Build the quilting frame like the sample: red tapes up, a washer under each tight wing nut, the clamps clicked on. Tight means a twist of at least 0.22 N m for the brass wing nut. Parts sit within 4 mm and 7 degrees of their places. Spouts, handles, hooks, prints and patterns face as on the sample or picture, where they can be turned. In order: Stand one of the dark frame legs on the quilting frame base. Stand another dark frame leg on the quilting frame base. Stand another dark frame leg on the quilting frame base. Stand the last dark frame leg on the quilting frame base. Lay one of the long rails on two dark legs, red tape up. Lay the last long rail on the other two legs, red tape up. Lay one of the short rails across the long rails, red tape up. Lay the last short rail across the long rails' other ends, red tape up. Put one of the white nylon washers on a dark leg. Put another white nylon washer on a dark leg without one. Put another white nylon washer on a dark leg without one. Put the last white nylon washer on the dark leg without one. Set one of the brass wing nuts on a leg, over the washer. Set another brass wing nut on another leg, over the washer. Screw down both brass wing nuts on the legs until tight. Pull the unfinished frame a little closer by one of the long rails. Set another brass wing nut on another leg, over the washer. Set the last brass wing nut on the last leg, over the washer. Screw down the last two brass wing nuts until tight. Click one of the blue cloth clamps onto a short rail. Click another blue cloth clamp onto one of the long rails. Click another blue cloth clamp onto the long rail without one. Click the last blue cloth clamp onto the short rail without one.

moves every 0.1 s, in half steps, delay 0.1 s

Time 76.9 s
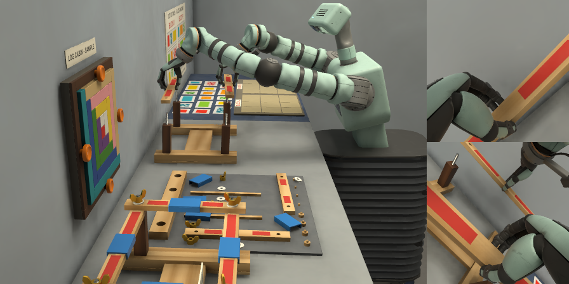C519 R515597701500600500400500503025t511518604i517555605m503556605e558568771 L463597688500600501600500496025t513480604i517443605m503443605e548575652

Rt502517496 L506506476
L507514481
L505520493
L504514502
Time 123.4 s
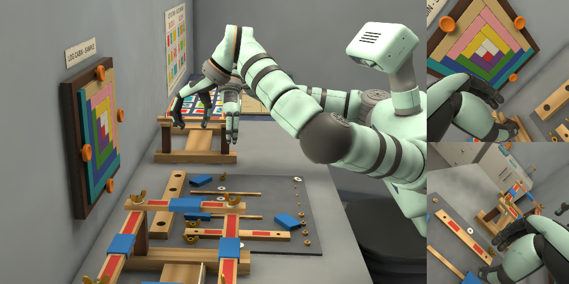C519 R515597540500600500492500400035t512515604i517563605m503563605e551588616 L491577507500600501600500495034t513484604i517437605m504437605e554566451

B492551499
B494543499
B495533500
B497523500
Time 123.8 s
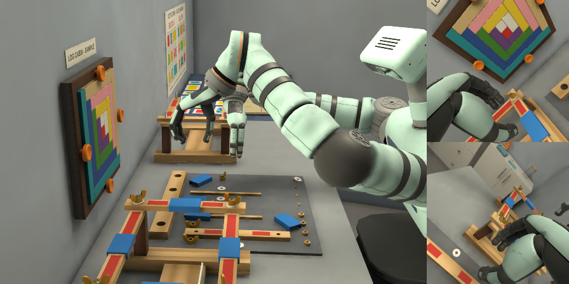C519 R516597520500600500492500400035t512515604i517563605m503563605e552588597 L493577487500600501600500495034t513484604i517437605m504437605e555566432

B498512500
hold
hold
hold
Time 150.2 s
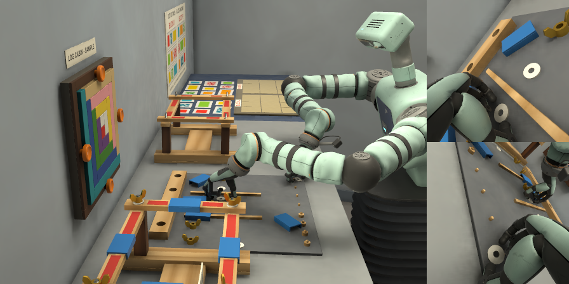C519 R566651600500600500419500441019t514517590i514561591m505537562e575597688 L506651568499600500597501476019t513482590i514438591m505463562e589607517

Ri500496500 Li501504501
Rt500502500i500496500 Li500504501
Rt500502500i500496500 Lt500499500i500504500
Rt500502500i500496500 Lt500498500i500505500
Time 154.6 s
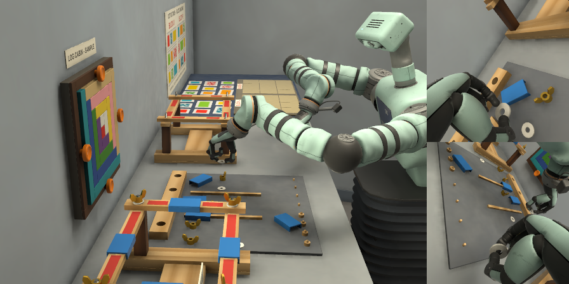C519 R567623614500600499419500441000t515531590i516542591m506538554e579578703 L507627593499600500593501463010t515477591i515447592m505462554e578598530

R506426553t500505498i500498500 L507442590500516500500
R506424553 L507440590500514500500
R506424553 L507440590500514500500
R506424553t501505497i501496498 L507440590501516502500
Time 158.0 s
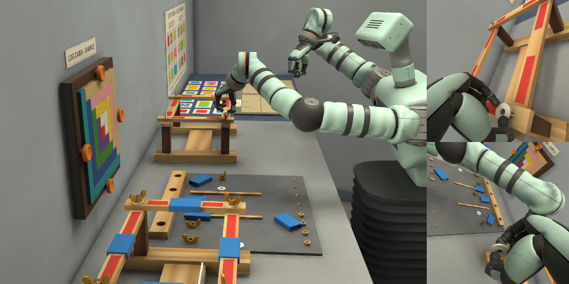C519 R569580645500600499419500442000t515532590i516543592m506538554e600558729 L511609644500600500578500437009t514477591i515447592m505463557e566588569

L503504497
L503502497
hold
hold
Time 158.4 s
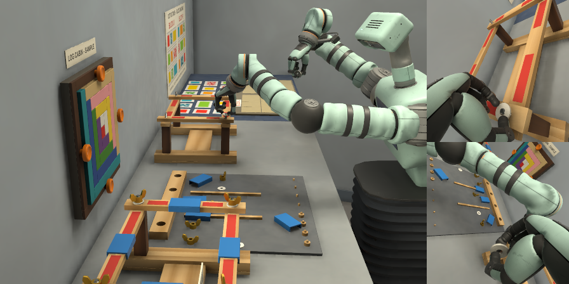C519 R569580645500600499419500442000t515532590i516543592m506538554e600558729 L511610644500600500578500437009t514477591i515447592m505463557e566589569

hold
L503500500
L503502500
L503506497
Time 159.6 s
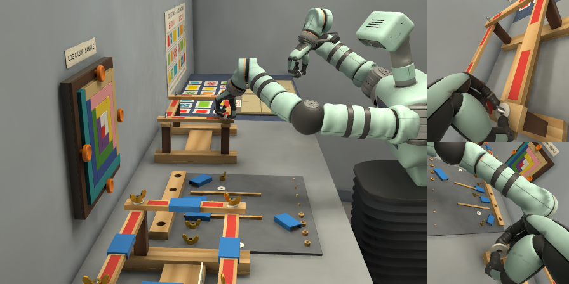C519 R569580645500600499419500442000t515532590i516543592m506538554e600558729 L511613644500600500577500437009t514477591i515447592m505463557e566590568

Lt500499500i500501500
Rt502504499 Lt500501500i500499500
Lt499502500
Lt499503500i499497500
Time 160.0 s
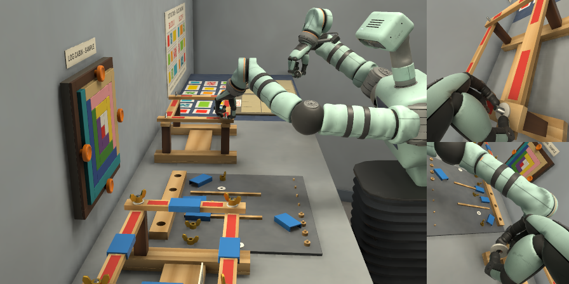C519 R569580645500600499419500442000t515532591i517543592m506538554e600558729 L511613644500600500577500437010t514477591i515446592m505463557e566590568

Lt499506500i499493500m500500502
Lt500504500m500500503
Lm500500504
Lm500500503
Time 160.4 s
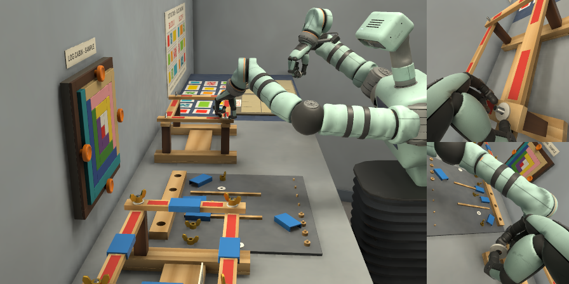C519 R569580645500600499419500442000t516532591i517543592m506538554e600558729 L511613644500600500577500437018t513482591i514440592m505464560e566590568

Lm500500502
L503492497m500500502
L503468497m500500501
L502446490
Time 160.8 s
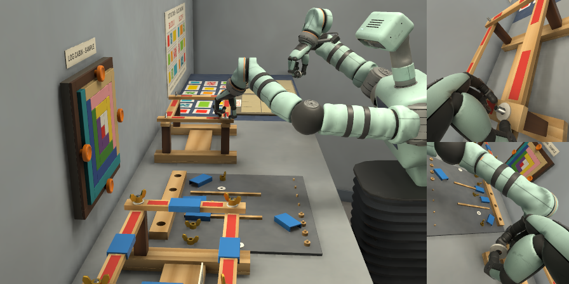C519 R569580645500600499419500442000t516532591i517543592m506538554e600558729 L511611644500600500578500437018t513482591i514439592m505464562e567588569

L499460456500498500500
R502500493 L497488418500496500500
R496514471502500499500 L496512400500496500500
R489530448505502496500 L496526398
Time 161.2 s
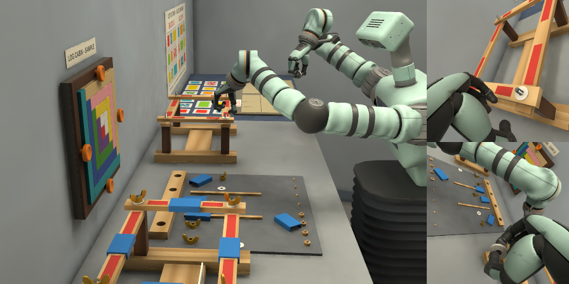C519 R569581643501600500419500442000t516532591i517543592m506538554e598558727 L510608629500600500579500439018t513482591i514439592m505464562e568588556

R482544431506504495500e449512436 L494532399500496500500
R479552418503504495500 L496534400
R479556415503504495500 L497536402499496498500
R481556414503504495500 L497538405499496498500
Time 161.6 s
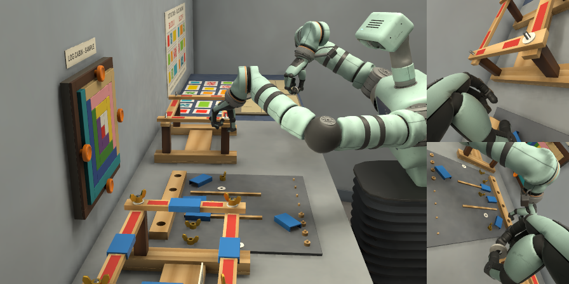C519 R564593626506600504417507444000t516532591i517543592m506538554e588560711 L508616606500600500581500441018t513482591i514439592m505464562e573594539

R480558416503504495500 L497546408500496500500
R480562419503504495500 L497554418500496500500
R482570428503504495500 L497564439
R484580439503504495500 L498570462499498498500
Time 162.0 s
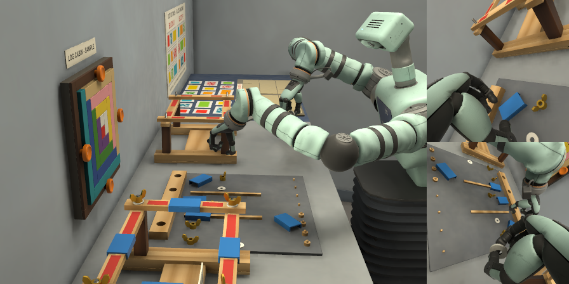C519 R560608608512599507416514447000t516532591i517543592m506538554e581566692 L507629588500600500582500443018t513482591i514439592m505464562e580601527

R488590455503504495500 L501562483
R492594470503504495500 L503546497498498501500
R497592484502504496500 L504524502
R500586494502504496500
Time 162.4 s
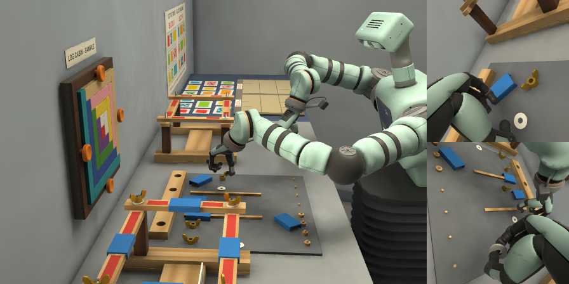C519 R557629600517598510415519451000t516532591i517543592m506538554e577577682 L507640586500600500583500444018t513482591i514439592m505464562e582607525

R503570500
R503550503
R503524503500500500500
hold
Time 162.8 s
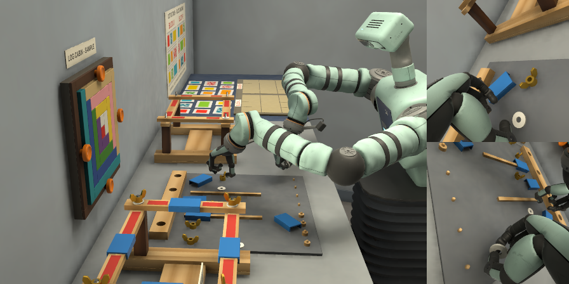C519 R558641600518598511415521451000t516532591i517543592m506538554e576584681 L507640586500600500583500444018t513482591i514439592m505464562e582607525

hold
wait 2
L501498504
R501496504 L502496506
hold
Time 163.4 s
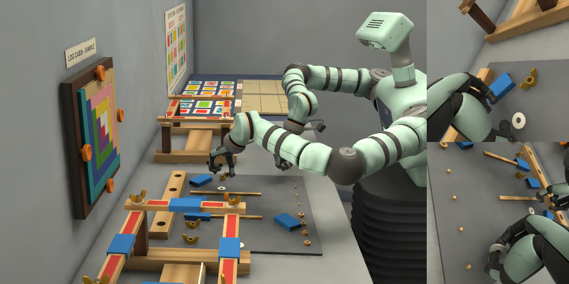C519 R557641600518598511415521451000t516532591i517543592m506538554e576584681 L507640586500600500583500444018t513482591i514439592m505464562e582607525

hold
L501496502
hold
R501510502e497520500
R503532503
R503544503500502500500
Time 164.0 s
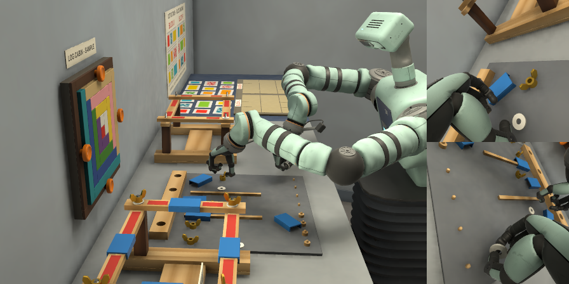C519 R557643600518598511415521452000t516532591i517543592m506538554e575588682 L507640586500600500583500444018t513482591i514439592m505464562e581607525

R503538500
R503524500
R503508503
hold
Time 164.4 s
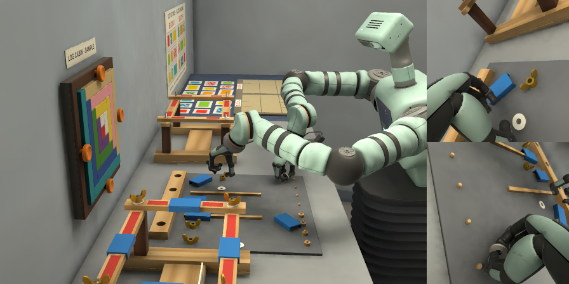C519 R557651600518598511415521452000t516532591i517543592m506538554e575591681 L507640586500600500583500444018t513482591i514439592m505464562e581607525

hold
Rt500504497
Rt500502499i500498499
R503496500t500500501i500499500
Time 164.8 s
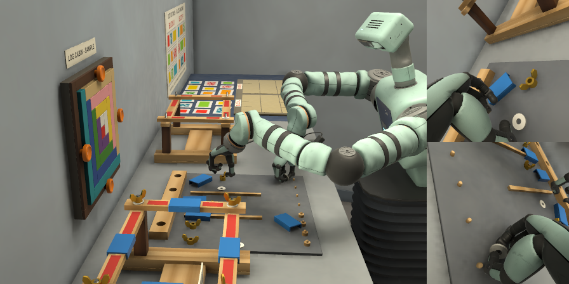C519 R557651600518598510415521452000t515532591i516543592m506538554e575591681 L507640586500600500583500444018t513482591i514439592m505464562e581607525

Rt500499500i500501500
Rt500498500i500502500
Rt500498499i500503500
Rt501497500i500503500
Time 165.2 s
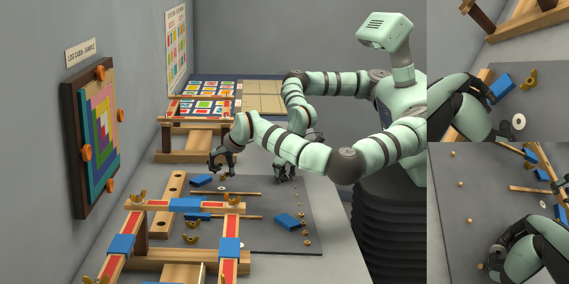C519 R557651600518598510415521452000t515529591i516545592m506538554e575591681 L507640586500600500583500444018t513482591i514439592m505464562e581607525

Rt500492500i499510500m500499503
Rt499487500i498515500m500499506
Rt497484500i497518499m500499506
Rt497486501i497519499m500500505
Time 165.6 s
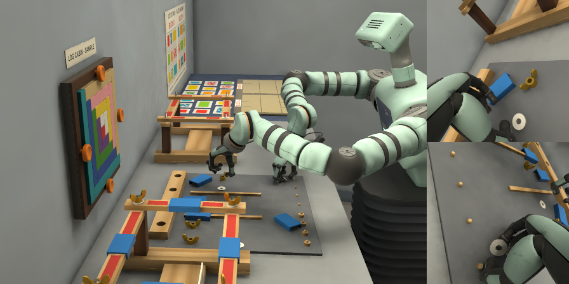C519 R558650600518598510415521452016t515518591i515557591m506536559e575591681 L507640586500600500583500444018t513482591i514439592m505464562e581607525

Rt498493500i497516499m500500503
Ri498513499
Rt499500499i498509500m500500501
hold
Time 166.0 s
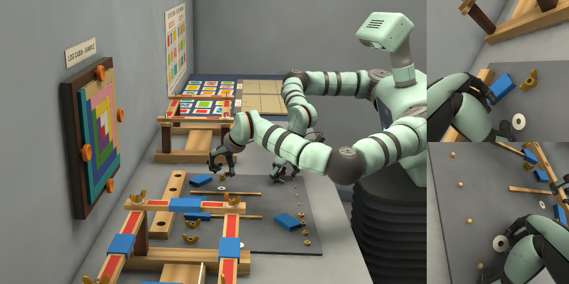C519 R558650600518598510415521452030t513511591i513571589m506536562e575591681 L507640586500600500583500444018t513482591i514439592m505464562e581607525

Rt500500499
R501498502i499503502
Ri499502502m500500501
R500498503i499501502
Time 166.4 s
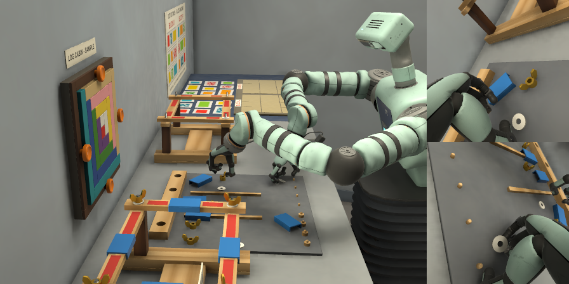C519 R558650600518598510415521452030t513511590i513572590m506537562e575591681 L507640586500600500583500444018t513482591i514439592m505464562e581607525

Ri499500502
R503498503i499500502
R503498503i499499502
Ri499498502
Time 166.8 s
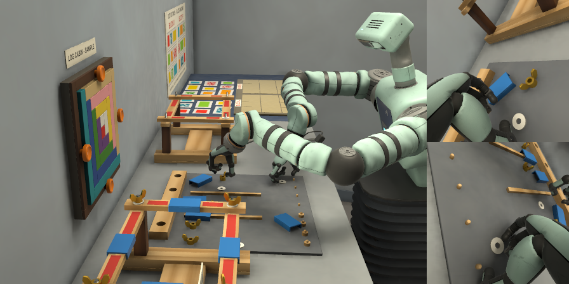C519 R557650600518598510415521452030t513511590i512571592m506537563e575591681 L507640586500600500583500444018t513482591i514439592m505464562e581607525

R503498503
Ri499497501
Ri500497500
R503498503
hold
Ri500499499
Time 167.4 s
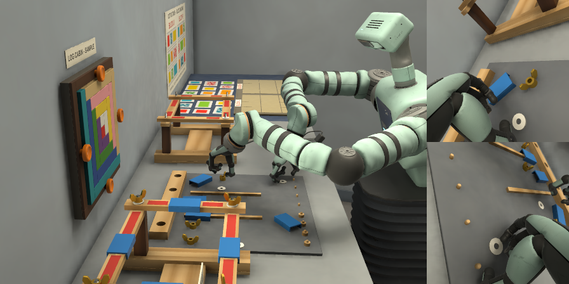C519 R557650600518598510415521452028t513511590i513568592m506537563e575591681 L507640586500600500583500444018t513482591i514439592m505464562e581607525

R503494500
Ri500500499
hold
R503498503
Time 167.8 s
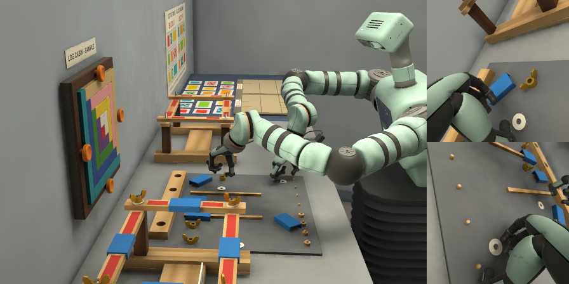C519 R557649600518598510415521452028t513511590i513567591m506537563e575590681 L507640586500600500583500444018t513482591i514439592m505464562e581607525

hold
R501486502497494503500t501505500i501495500 Lt500502500i500498500
R499468498492486509500t501504500i501496499m500500499 L504498502
R496456498491480514500t500501500i500498500m499500500
R497452497489476515500t500501500i500498500 L503498503502500499500
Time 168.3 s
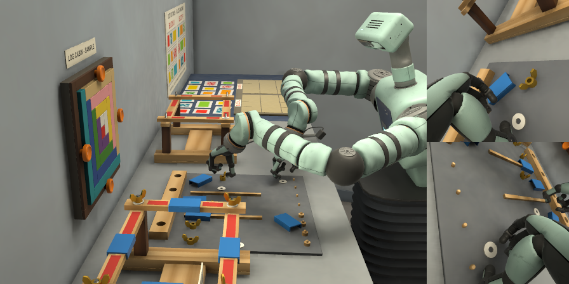C519 R556644600511599507419514443023t513514590i514564591m505537562e575589684 L507640586500600500583500444021t513484591i514437592m505464562e582607525

R495456497489476515500t500506499i501492498m500500498 L501498502
R493462495488476513500t500502500i500499500m501500500
R496482495491480511500t501505499i501494499m500500499
R500514500494490505500t500499500i499504501m500500501
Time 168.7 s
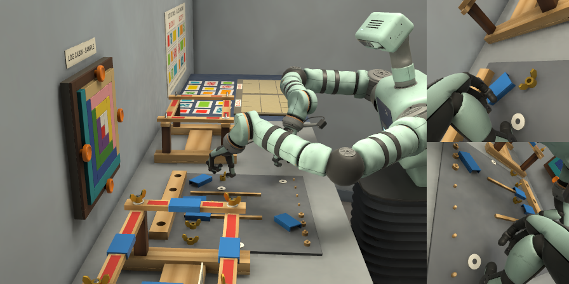C519 R555637598500600501429501429018t513518590i514560591m505536562e575590689 L507640586500600500583500444021t513484591i514437592m505464562e581607525

R501524502 L504498502
R501510502500498500500
L503496500
hold
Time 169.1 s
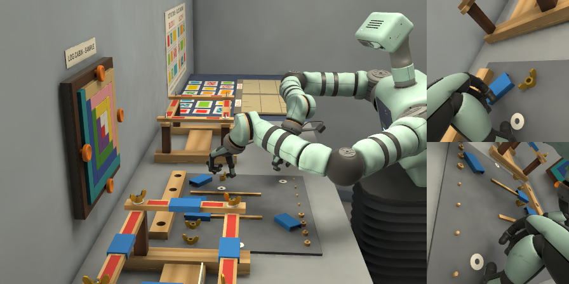C519 R554640598500600500431500428020t513517590i514563591m505537562e575593690 L507640586500600500583500444021t513484591i514437592m505464562e582607525

hold
R504524502 L503522500
R504548502 L502546499498498501500
R503548500 L500546500
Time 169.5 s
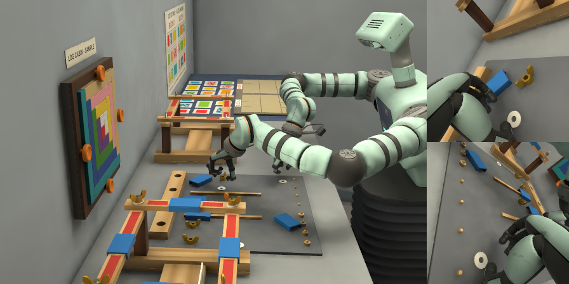C519 R555646598500600500431500428020t513517590i514563591m505537562e575597690 L507646586500600500583500444021t513484591i514437592m505464562e582610525

R503538500 L500536500
R504520502 L503518500
hold
R501498502
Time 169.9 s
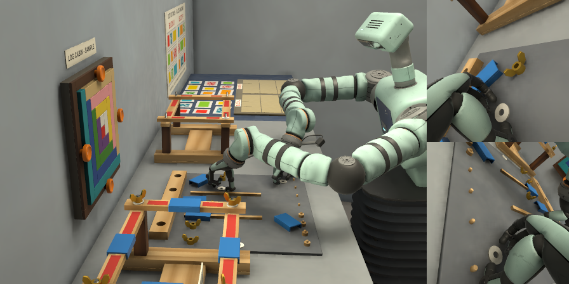C519 R555651598500600500431500428020t513517590i514563591m505537562e575601689 L507651585500600500583500445021t513484591i514437591m505464562e583613525

R501498502500502500500
Ri500500501
hold
Rt501502501i500498501 Lt501497499i500503500
Rt501504501i500495501 Lt501495499i500505500
Lt501495500
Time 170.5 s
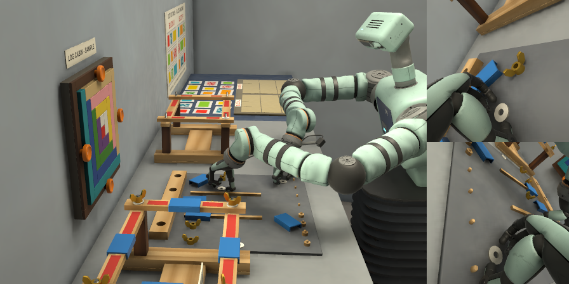C519 R555651598500600500430500429019t513517590i514562591m505537562e575601689 L507651585500600500583500445020t514483590i514438591m505464562e583613525

Rt501504500i501495500 Li500505500
Ri501495500 Li500504500
Ri500495500 Lt500498500i500504501
Rt500502500i500495500 Lt500498500i500504501
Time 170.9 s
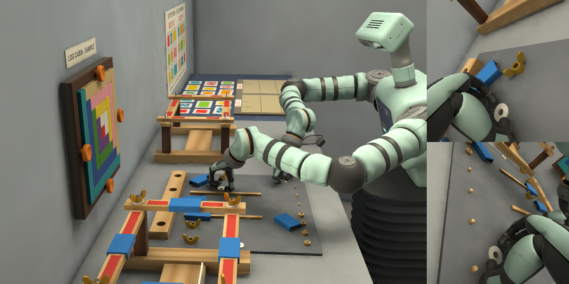C519 R555651598500600500430500429012t514522591i515556591m505537562e575601689 L507651585500600500583500445013t514479591i514444591m505464562e583613525

Rt500502500i500495500 Lt500497500i500504501
Rt499499500i500499500 Lt500497500i500505500
Rt500501499i501498499m500500499 Lt500501500i500501500
Rt500503498i501497498m500500497 Lt500498498i500503498m500500499
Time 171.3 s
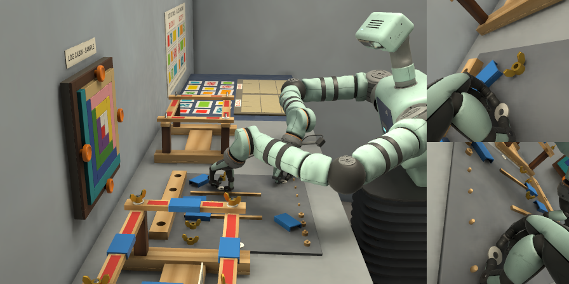C519 R555651598500600500430500429011t514522591i515554592m505537562e575601689 L507651585500600500583500445010t514477591i514446592m505464562e583613525

R501498502t501504498i501496498 Li501504498m500500497
Ri500496499m500500497 Lt501496498i501504498
Rm500500497 Lm500500497
Lt500497499m500500497
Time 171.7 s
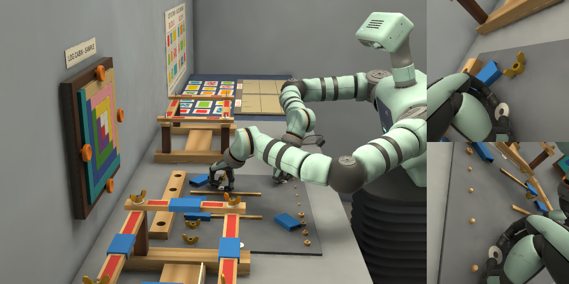C519 R555651598500600500430500429011t515522591i515554591m505537559e575601689 L507651585500600500583500445009t515477590i515446591m505464560e583613525

Rm500500497
Lm500500497
hold
R501492502m500501498 L503492503
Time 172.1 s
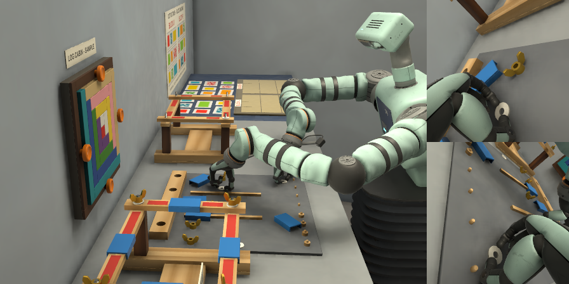C519 R555651598500600500430500428010t515522591i515554592m505537556e575601689 L507651585500600500583500445009t515477590i515446592m505463556e583613525

R501484502 L503484503m500499498
R501480502 L501480502
R503478503 L503478500
R504478502 L503476500
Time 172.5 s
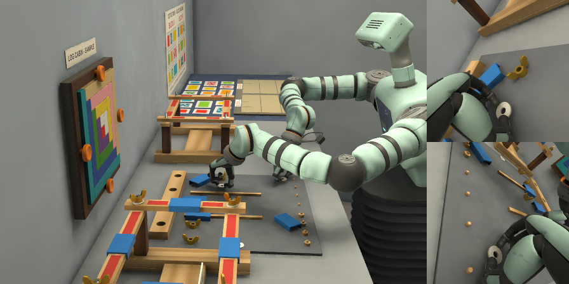C519 R555648598500600500430500429011t515523590i514555592m505538554e575599689 L507648586500600500583500445009t515477591i515447591m505463554e582611525

R503476500 L501476502
R501476502 L501476502
R501476502 L503476500
L504484502
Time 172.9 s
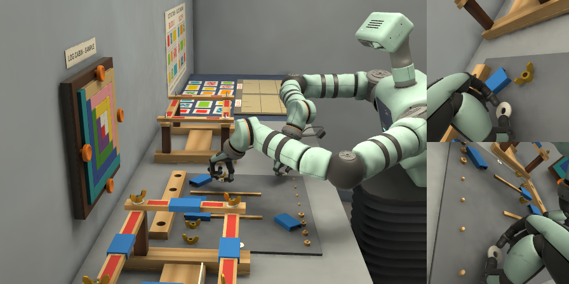C519 R555643598500600500430500428011t515523590i514555592m505538554e575596689 L507643585500600500583500445009t515477591i515447591m505463554e582609525

R504494502
hold
hold
R500468503500502500500 L498488507
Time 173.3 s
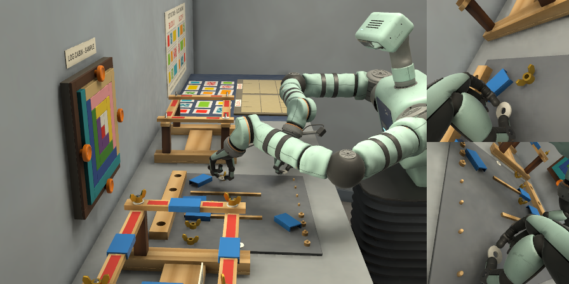C519 R555643598500600500430500429011t515523590i514555592m505538554e575595689 L507643585500600500583500445009t515477591i515447591m505463554e582609525

R500436506500506500500t499502499i501494497 L495478515500498500500
R496416514500510500500 L491472521
R488406523500510500500 L491468523500496500500
R476412542500510500500 L490464528
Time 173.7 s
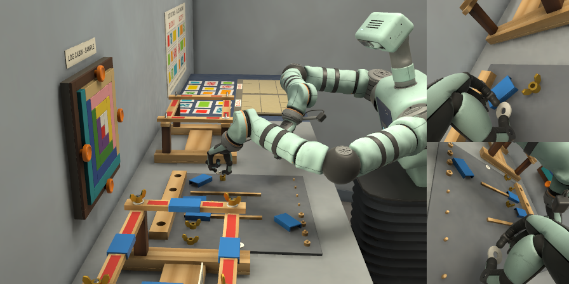C519 R553626601500600500426500433011t515522591i515554592m505538554e576584691 L505638589500600500584500446009t515477591i515447591m505463554e579606529

R465426560500512500500 L487460530500496503500
R455446573500512500500 L485460532500496503500
R450464583501510502500 L485460532500496500500
R447474586501510502500 L485458532500496500500
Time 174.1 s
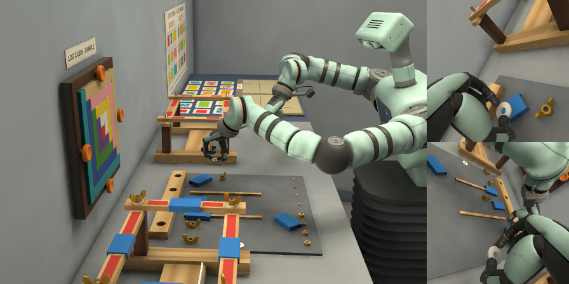C519 R543614616500600500420500440011t515522591i515554592m505538554e579578703 L501630596500600500586500448009t515477591i515447591m505463554e575602535

R446478587500512500500 L487456530500496500500
R446478587500512500500 L487458530500496500500
R447478586501512502500 L487458530
R447480586500512500500 L487458530500496503500
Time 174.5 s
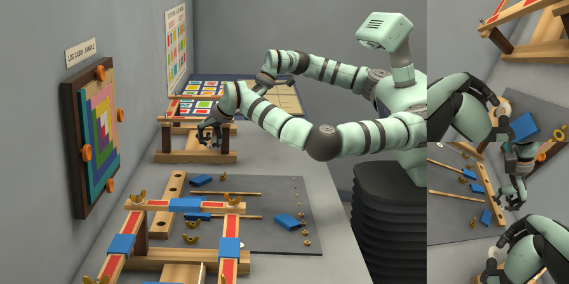C519 R530610635500600500415500447011t515522591i515554592m505538554e582578714 L497621603500600500587500451009t515477591i515447591m505463554e571597544

R446478587500510500500 L487458530500494503500
R446478587501510502500 L487458530500496500500
R447480586501512502500 L485458529500496500500
R447478586500512500500 L485460529
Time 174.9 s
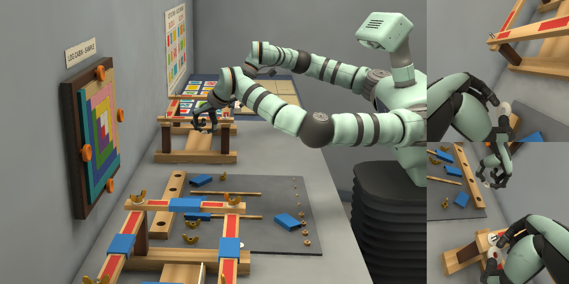C519 R517606655500600500411500454011t515522591i515554591m505538554e585579721 L493612609500600500589500454009t515477591i515447591m505463554e568591553

R446478584501512502500 L488460529501496502500
R446478584501512502500 L490460528
R449478584501512502500 L488462526498496501500
R449478584501512502500 L488466523498496501500
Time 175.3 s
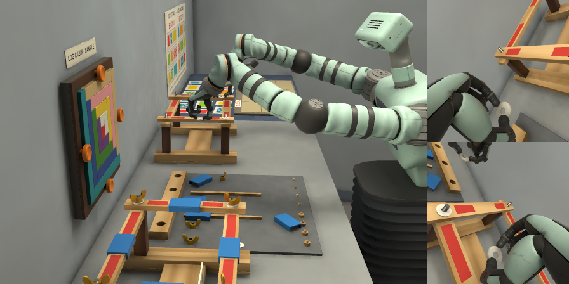C519 R505601674500600500407500462011t515522591i515554591m505538554e586579722 L490604616500600500590500456009t515477591i515447591m505463554e567585564

R447478583501512502500 L491468521
R451480575501510502500 L493472517501498502500
R457480566501510502500 L495476515501496502500
R467484553501508502500 L496478514
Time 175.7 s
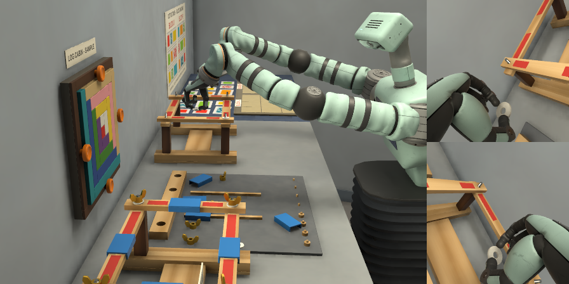C519 R493597692501600499405500470011t515522591i515554591m505538554e583578715 L487598620500600500591500458009t515477591i515447591m505463554e568580574

R476488537501506502500 L499482508
R489492518 L503490503
hold
hold
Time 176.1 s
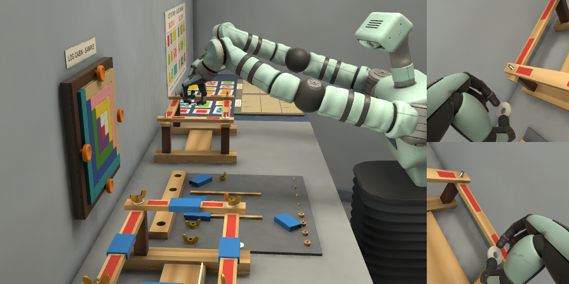C519 R489596697500600499404500472011t515522591i515554591m505538554e581575707 L486596622500600500591501458009t515477591i515447591m505463554e569577579

hold
hold
hold
B503498500
B511490500
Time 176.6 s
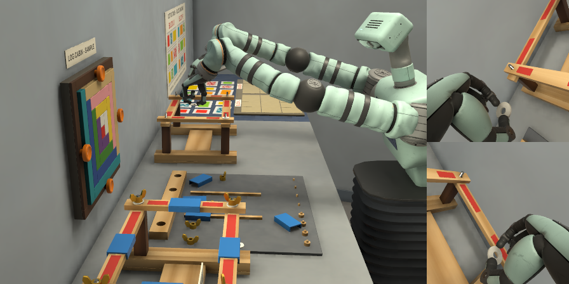C519 R489596697500600500404500472011t515522591i515554591m505538554e580575707 L486596622499600500591501458009t515477591i515447591m505463554e568577579

B523480501
B533472501
L495506512497500497500 B538467501
B540465501
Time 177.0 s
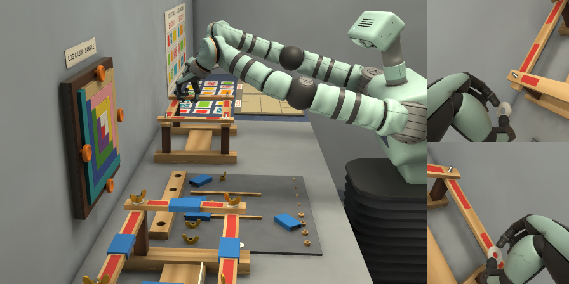C519 R479596707500600500404500472011t515522591i515554591m505538554e567576719 L476597631500600501591501459009t515477591i515447591m505463554e557577593

B537467500
B531473500
B521482501
R515492490
